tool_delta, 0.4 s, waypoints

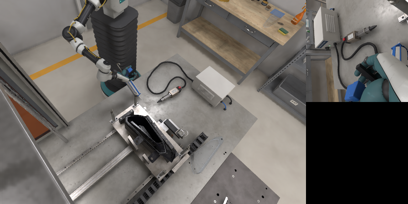R -42 926 794, 58 2 82, 61 66 -45, 45, tips 15 16 126, 20 80 123, 3 72 128, -17 72 121, -31 85 110. Base. Camera 1182, 10 86 50, 99 -11 0

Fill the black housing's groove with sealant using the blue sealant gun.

R558478497497502538484t503520498i500497500m500494499r501490498l501500500 B500500500
